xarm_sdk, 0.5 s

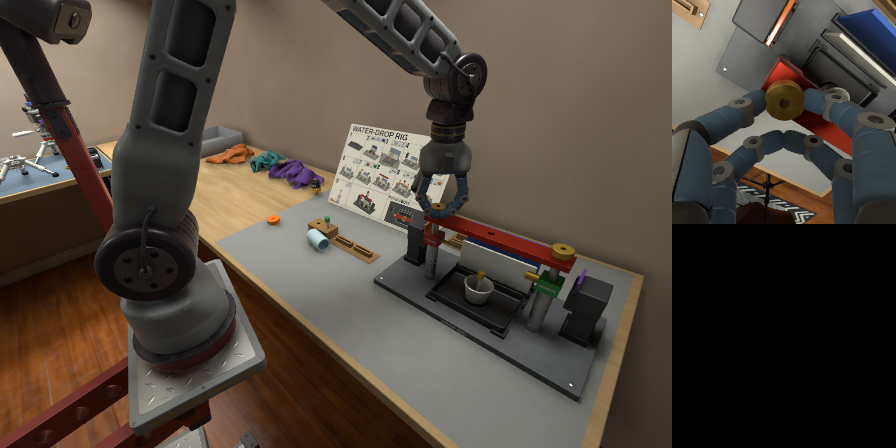R 814 -112 974, 1 -1 -100, 76 -66 1, 25, tips 19 -19 146, 18 21 147, -18 4 141, -18 -6 141. Base. Camera 355 -488 1291, 42 75 -52, 85 -52 -6
arm.set_servo_cartesian([813.7, -112.1, 974.2, 179.4, 0.0, 49.0])
arm.set_gripper_position(166)
arm.move_thumb(18.9, -19.2, 145.8)
arm.move_index(18.4, 21.5, 146.6)
arm.move_middle(-18.4, 4.3, 140.5)
arm.move_ring(-18.4, -6.3, 141.1)
base.move(0.0, 0.0, 0.0)

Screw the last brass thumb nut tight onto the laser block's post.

arm.set_servo_cartesian([809.6, -93.4, 976.2, 180.2, -0.7, -15.6])
arm.set_gripper_position(68)
arm.move_thumb(18.8, 2.9, 136.0)
arm.move_index(18.4, -12.6, 130.3)
arm.move_middle(-18.4, -10.4, 132.3)
arm.move_ring(-18.4, 8.8, 132.8)
base.move(-0.2, 0.1, 0.0)
